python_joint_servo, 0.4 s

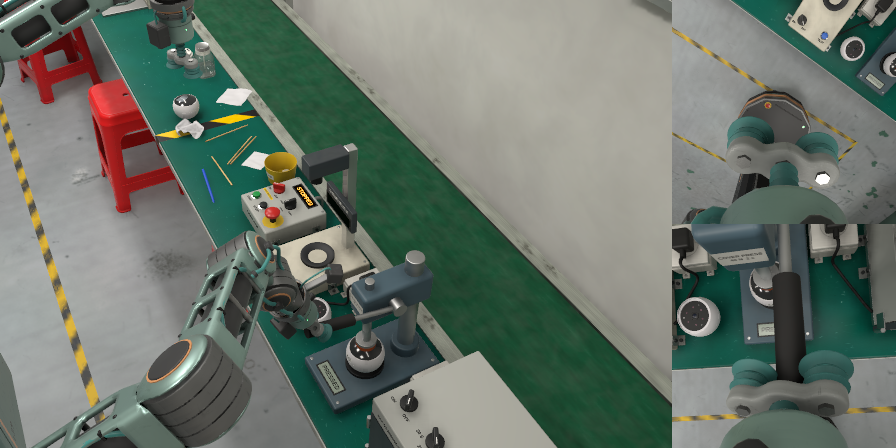R joints 124 14 61 92 58 -7 161, 628 -74 246, 44 7 -90, 16 -99 0, 40. L joints 157 6 -4 57 -21 -100 -146, 560 300 574, 1 -1 -100, 34 -94 1, 40. Torso joints 614. Camera 310 -742 1192, 34 64 -69, 89 -46 1
right.servo_j([2.157, 0.237, 1.058, 1.612, 1.020, -0.123, 2.805])
right.gripper.move(0.040)
left.servo_j([2.733, 0.104, -0.074, 0.987, -0.363, -1.739, -2.550])
left.gripper.move(0.040)
torso.move(0.614)

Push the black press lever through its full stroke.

right.servo_j([2.191, 0.223, 1.059, 1.560, 1.039, -0.181, 2.770])
left.servo_j([2.732, 0.104, -0.071, 0.981, -0.361, -1.743, -2.550])
torso.move(0.613)
